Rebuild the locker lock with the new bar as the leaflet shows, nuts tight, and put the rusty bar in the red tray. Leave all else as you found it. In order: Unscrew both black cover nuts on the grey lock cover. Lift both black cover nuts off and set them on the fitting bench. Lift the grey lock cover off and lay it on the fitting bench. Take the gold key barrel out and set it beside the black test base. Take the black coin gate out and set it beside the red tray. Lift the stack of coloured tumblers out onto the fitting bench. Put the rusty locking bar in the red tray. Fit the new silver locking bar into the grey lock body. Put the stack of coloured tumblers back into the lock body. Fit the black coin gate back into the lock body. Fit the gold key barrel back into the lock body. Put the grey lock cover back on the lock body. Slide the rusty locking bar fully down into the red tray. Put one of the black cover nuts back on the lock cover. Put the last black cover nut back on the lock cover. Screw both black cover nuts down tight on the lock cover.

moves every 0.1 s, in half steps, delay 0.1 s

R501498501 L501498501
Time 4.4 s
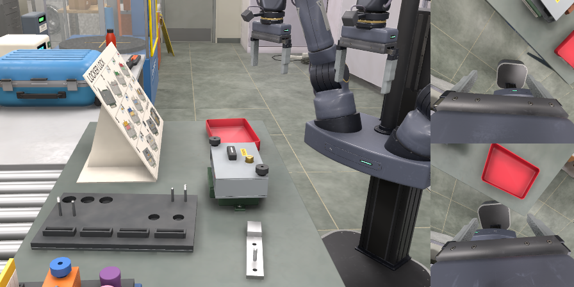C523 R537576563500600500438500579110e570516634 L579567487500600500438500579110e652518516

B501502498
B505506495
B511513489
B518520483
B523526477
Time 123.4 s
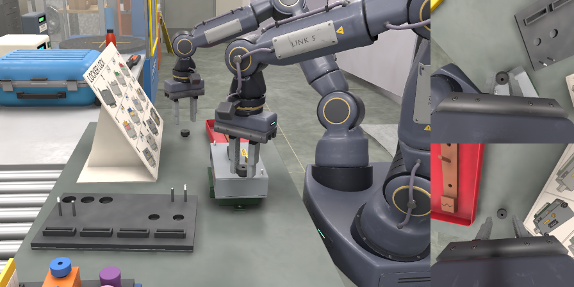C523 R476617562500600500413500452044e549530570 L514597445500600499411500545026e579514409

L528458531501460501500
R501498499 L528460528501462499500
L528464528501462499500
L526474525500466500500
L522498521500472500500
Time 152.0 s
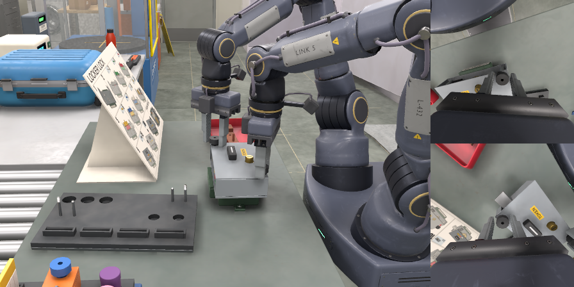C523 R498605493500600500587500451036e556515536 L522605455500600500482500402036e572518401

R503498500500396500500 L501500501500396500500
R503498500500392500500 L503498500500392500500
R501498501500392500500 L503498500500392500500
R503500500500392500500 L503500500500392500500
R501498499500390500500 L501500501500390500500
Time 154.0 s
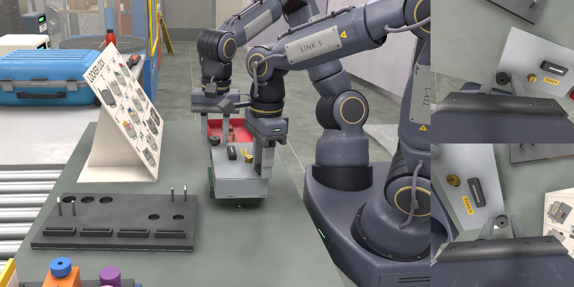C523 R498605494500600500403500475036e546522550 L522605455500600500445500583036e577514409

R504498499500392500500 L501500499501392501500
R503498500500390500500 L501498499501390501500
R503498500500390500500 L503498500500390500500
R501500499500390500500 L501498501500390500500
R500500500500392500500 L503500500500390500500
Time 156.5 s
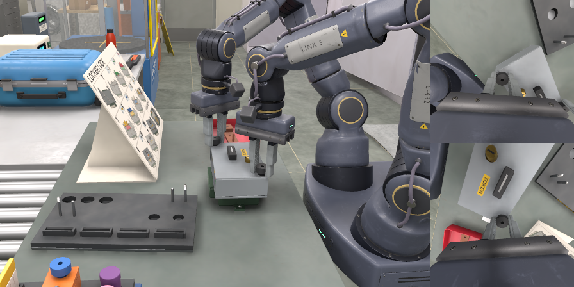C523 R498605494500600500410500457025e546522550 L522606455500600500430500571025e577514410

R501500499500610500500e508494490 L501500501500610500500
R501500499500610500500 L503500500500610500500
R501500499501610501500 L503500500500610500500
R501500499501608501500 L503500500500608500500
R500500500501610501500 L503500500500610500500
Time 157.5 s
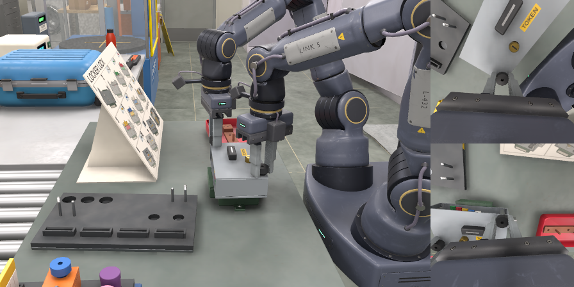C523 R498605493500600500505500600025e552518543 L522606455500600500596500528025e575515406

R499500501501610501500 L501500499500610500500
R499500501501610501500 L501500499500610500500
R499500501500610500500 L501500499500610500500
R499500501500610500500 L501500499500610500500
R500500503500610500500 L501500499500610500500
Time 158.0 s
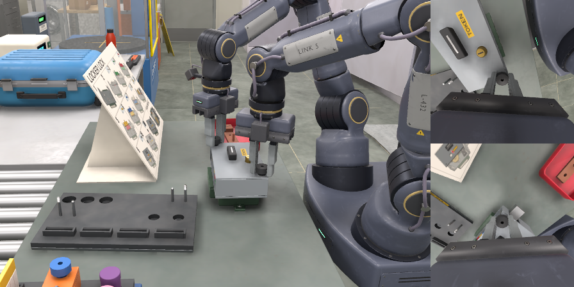C523 R498605493500600500581500559025e554517540 L523606455500600500582500443025e573516404

R500500503500608500500 L501498499500608500500
R500500503500610500500 L501500499500610500500
R500500503500610500500 L500500500500610500500
R500500503500612500500e502498490 L500500500500612500500
R501500501500604500500 L500500500500604500500
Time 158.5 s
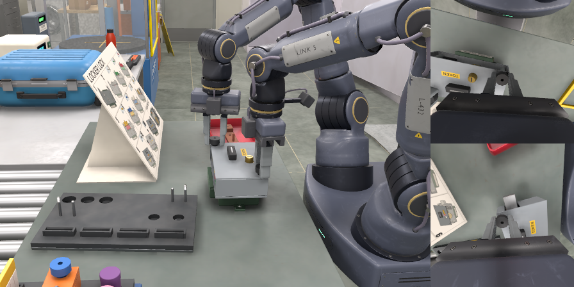C523 R498605493499600500594501466025e556515536 L523606455500600500499500400025e572517401

R503500503499566499500 L500500500500566500500
hold
R503500503499504499500
hold
L501498501500500500500
hold
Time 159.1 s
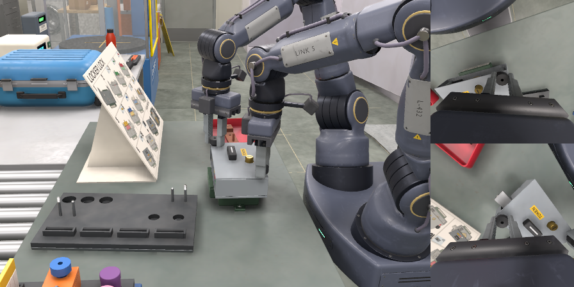C523 R498605493499600500580501440025e556515535 L523606455500600500469500405025e571518401

hold
hold
R503500503499500499511 L501498501500498500511
L500498500
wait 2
L503500500
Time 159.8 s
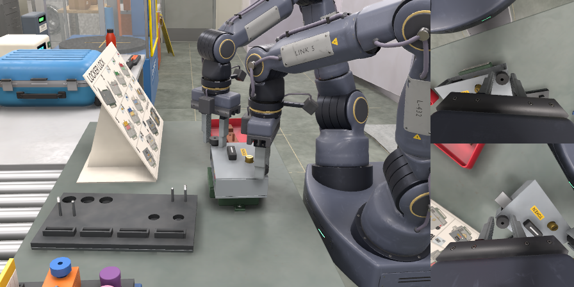C523 R498606494500600500580500440036e556515536 L522606455500600500470500405036e571518401

R501498499500492500500 L503500500500492500500
R501498499500456500500 L503500500500456500500
R503498500500416500500 L501498501500418500500
R501498501500394500500 L501498501500396500500
R501498501500390500500 L501498501499392501500
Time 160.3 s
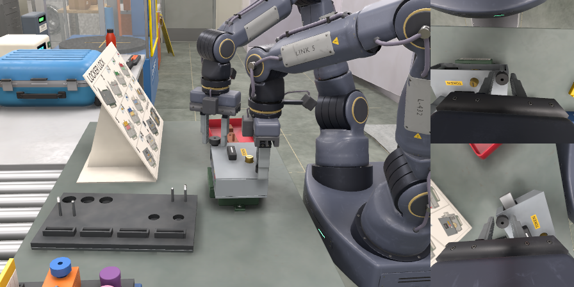C523 R498605494500600500599500486036e555516537 L522606455500600500519500402036e572517402

R503500500501392501500 L503500500500392500500
R503500500500392500500 L503500500500392500500
R501498499500390500500 L503500500500390500500
R500498500500390500500 L501500501500388500500
R503498500500392500500 L501498499500390500500
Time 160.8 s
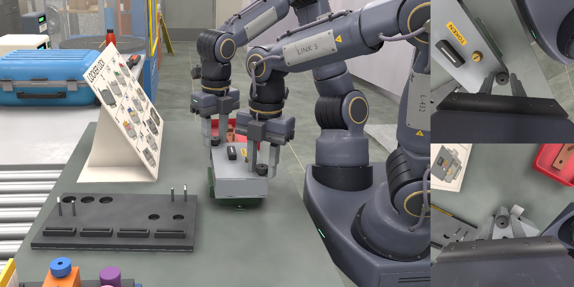C523 R498605493500600500567500574036e553517541 L522606455500600500592500461036e574516404

R503500500500392500500 L501498499500392500500
R503500500500388500500 L503498500500390500500
R501500501500388500500 L501500501500390500500
R501498501500390500500 L501500501500390500500
R501498499500392500500 L501498501500392500500
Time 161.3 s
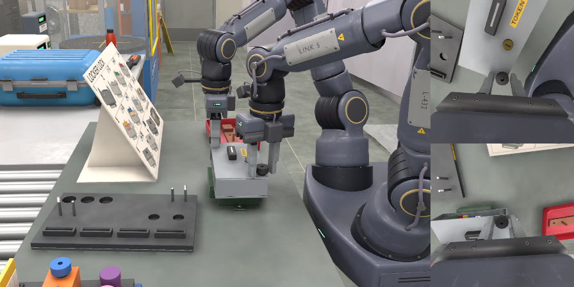C523 R498606494500600500475500597036e551518544 L522606455500600500584500555036e575515406

R501498499501392501500 L503498500500390500500
R503500500501390501500 L501498499500388500500
R503500500500390500500 L501500499500390500500
R501498501500390500500 L501500501500390500500
R501498501500390500500e484512518 L503500500500390500500
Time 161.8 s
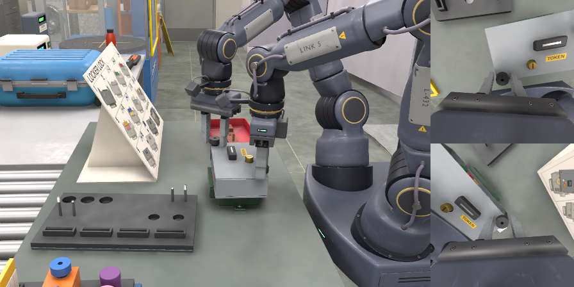C523 R498606494500600500406500534036e549520547 L522606455500600500501500600036e576514408

R503498500500390500500 L503498500500390500500
R501500499500390500500 L503498500500390500500
R501500499501390501500 L503498500500390500500
R503498500501390501500 L501500499500392500500
R503498500500388500500 L501500499501390501500
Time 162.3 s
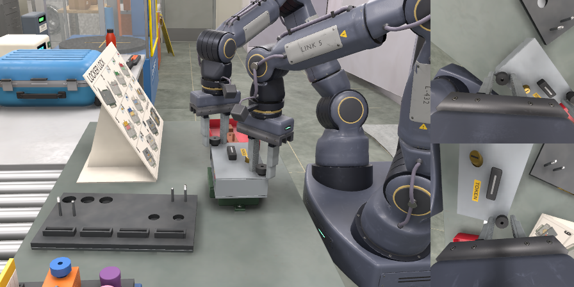C523 R498606493500600500420500440036e545523551 L522606455500600500417500556036e577514410

R501498501500392500500 L501498501501390501500
R500500500500390500500 L503498500500388500500
R503500500500392500500 L501498501500392500500
R503500500500400500500 L501500499500400500500
R503498500500434500500 L501500499500434500500
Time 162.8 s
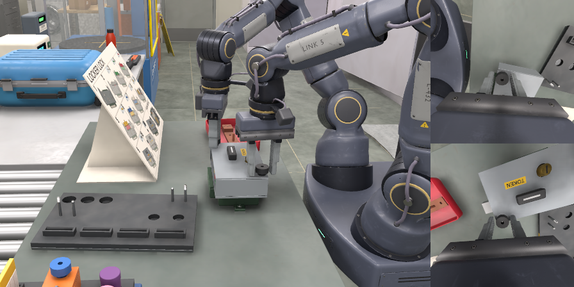C523 R498606494500600500504500400036e542526555 L522606455500600500407500464036e579513412

hold
hold
hold
R501498499500500500464 L501498501500500500464
hold
hold
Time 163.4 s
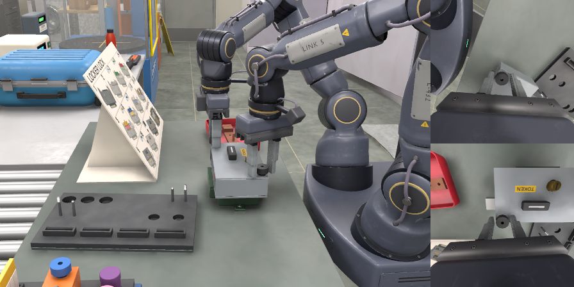C523 R498605493500600500515500401036e541527555 L522606455500600500411500454029e578513412

R501500501
hold
R501500501501508501500 L501498499499506501500
R501500501501546501500 L501500499500542500500
R501500501500588500500 L501500499501580501500
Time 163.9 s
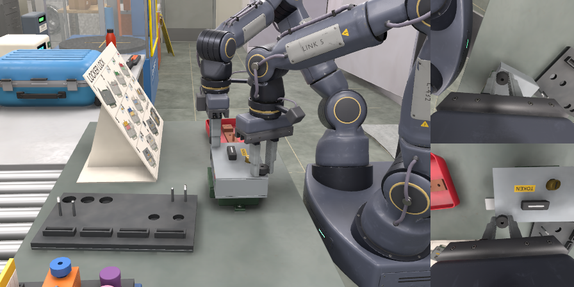C523 R498605493500600500502500400025e542526555 L522606455500600500407500464025e578513412

R501500501500610500500 L501500499501598501500
R501500501500614500500 L501500499500602500500
R501500501500616500500 L501500499500604500500
R501500501500618500500e511492488 L501500499501604501500
R501500501500616500500 L501500499501604501500
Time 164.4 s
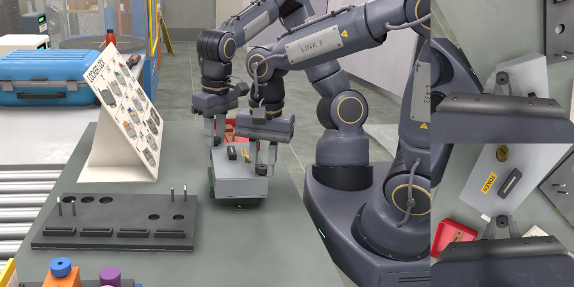C523 R498605493500600500411500454025e546523551 L523606455500600500419500559025e577514410

R501500501500618500500 L501500499500606500500
R501500501500614500500 L500500500500602500500
R501500501500616500500 L500500500501604501500
R501500501500616500500 L500500500501604501500
R501500501500618500500 L500500500500606500500
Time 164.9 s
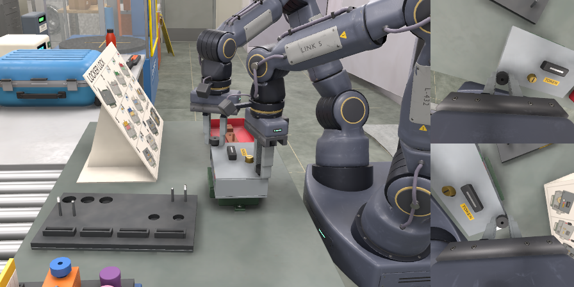C523 R498606493500600500410500544025e549520547 L523606455500600500489500599025e576514408

R500500500500614500500 L500500500500602500500
R500500500500614500500 L500500500500602500500
R500500500500614500500 L500500500500604500500
R501500501500614500500 L500500500500604500500
R501500501500614500500 L500500500500602500500
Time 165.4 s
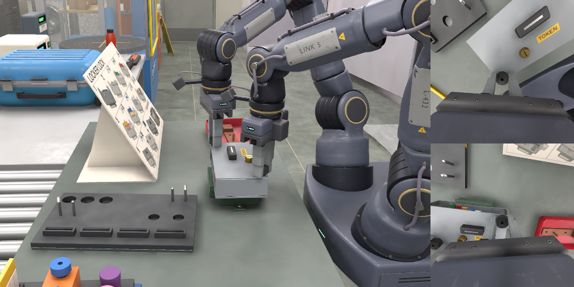C523 R498606493500600500502500600025e551518543 L523606454500600500579500561025e575515406

R501500501500616500500 L500500500500596500500
R501500501500614500500 L501498501500560500500
R501500501500610500500 L501498501500526500500
R501500501500584500500 L501498501500520500500
R501500501500556500500 L501500501500530500500
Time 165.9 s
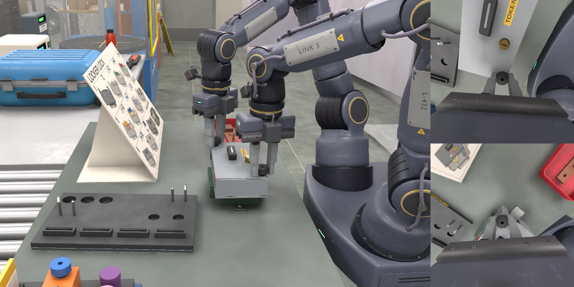C523 R498606493500600500579500561025e554517540 L523606454500600500598500521025e574516405

R501500501500542500500 L501500501500538500500
R501500501500538500500 L501500501500540500500
R501500501500538500500 L501500501500540500500
R501500501500536500500 L501498501500540500500
R501500501500536500500 L501498501500540500500
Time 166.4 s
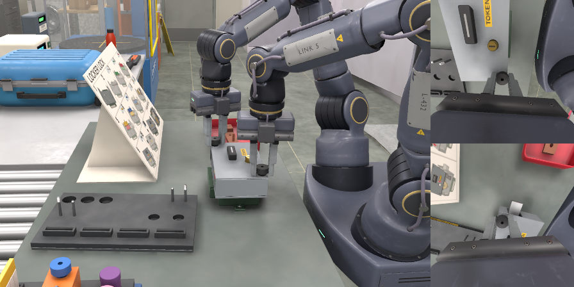C523 R498606493500600500594500534025e554516538 L523606454500600500599500490025e574516405

R501500501500538500500 L501498501500540500500
R501500501500538500500 L501498501500540500500
R501500501500536500500 L501498501500540500500
R501500501500530500500 L501498501500532500500
R501500501500520500500 L501500501500522500500
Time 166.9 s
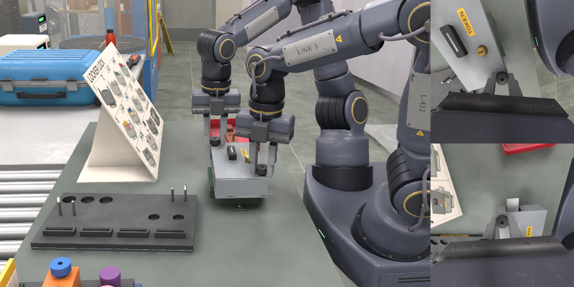C523 R498606493500600500600500504025e555516537 L522606454500600500591500459025e573516404

R501498501500500500500 L501498501500500500500
hold
hold
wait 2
R501498501500498500500 L501498501500498500500
R501498501500506500500 L501498501500506500500
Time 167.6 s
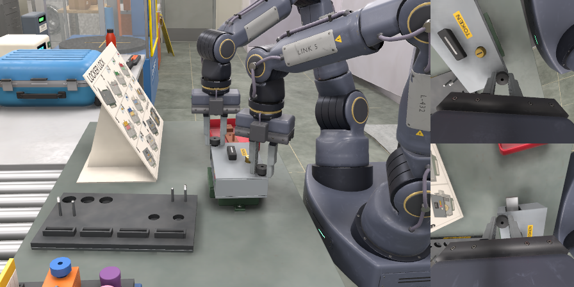C523 R498606493500600500600500503025e555516537 L522606454500600500591500458025e573516404

R501498501500516500500 L501498501500516500500
R501498501500524500500 L501498501500524500500
R501498501500524500500 L501498501500526500500
R501498501500516500500
hold
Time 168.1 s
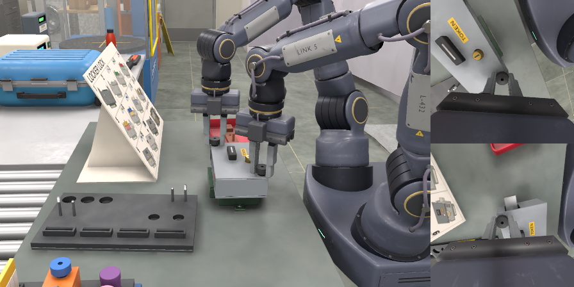C523 R498606493500600500599500490025e555516537 L522606454500600500585500447025e573516404

L503498500500506500500
R501498501500504500500
hold
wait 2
R501498501500502500519 L501498501500504500519
hold
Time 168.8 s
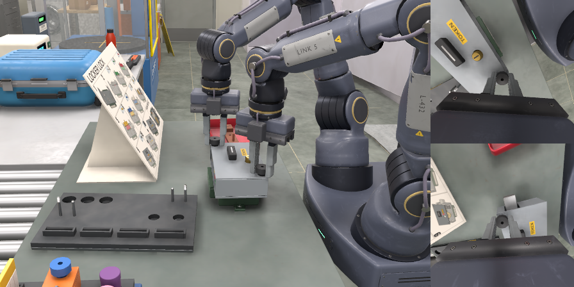C523 R498606493500600500599500489025e555516537 L522606454500600500584500446025e573516404

hold
hold
L503500500
hold
R504496499 L503496500
R503480500 L503480500
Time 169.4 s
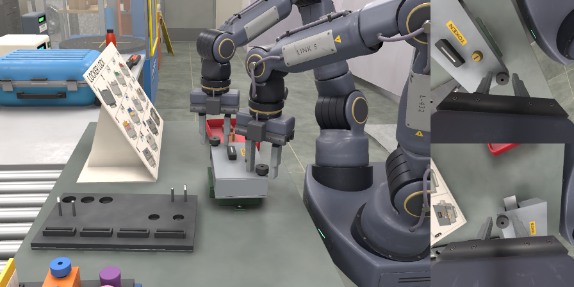C523 R498605494500600500599500488044e556516537 L523606455500600500583500444044e573516404

R503460500500500500540 L501458499500498500540
R504438504500496500540 L500436494500494500540
R508426512500490500540 L498426489500490500540
R510436523500480500540 L495436480500482500540
R512452535500472500540 L492454470500472500538
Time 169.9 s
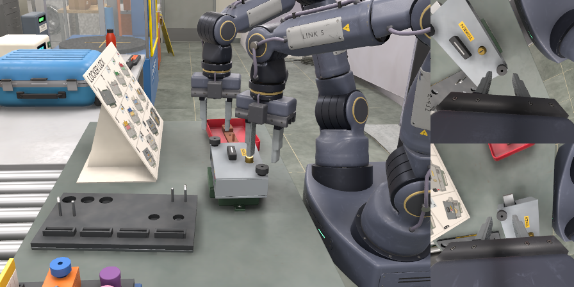C523 R499592495500600500600500493051e561514541 L522592453500600500586500449060e579515402

R515466543500468500532 L489466461500466500500
R517468546500464500500 L488468457500464500500
R516474542500466500500 L491472460499466501500
R514478536501470501500 L492476464499470501500
R511484527501478501500 L493482474500478500500
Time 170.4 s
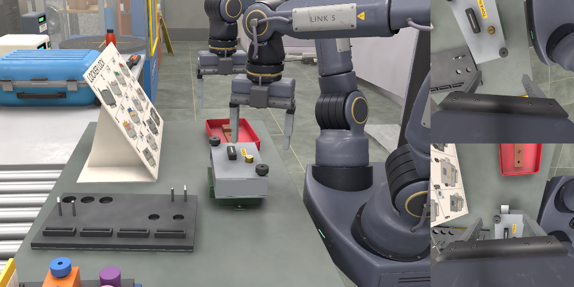C523 R502584506500600500598500522090e568514548 L519584443500600500597500476090e584515401

R508488517500486500500 L495488483500486500500
R505494509 L499494493
R503496503
L503498500500500500500
hold
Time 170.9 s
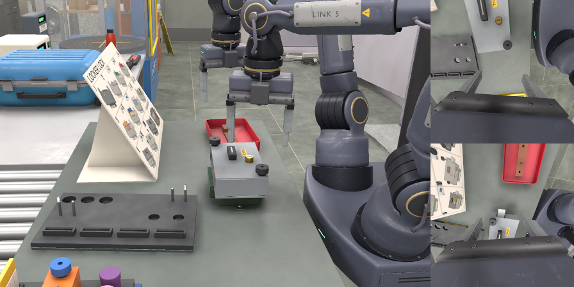C523 R504582509500600500595500531090e570514550 L518582440500600500599500485090e585515401

hold
hold
hold
hold
hold
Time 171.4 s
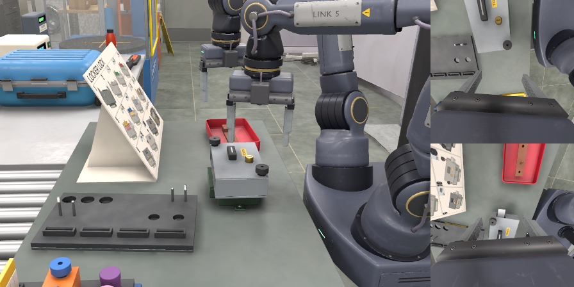C523 R504582509500600500595500530090e570514550 L518582440500600500599500485090e585515401

hold
hold
hold
hold
hold
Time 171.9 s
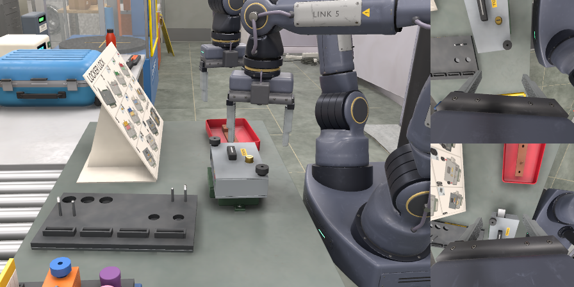C523 R504582509500600500595500530090e570514550 L518582440500600500599500485090e585515401

done
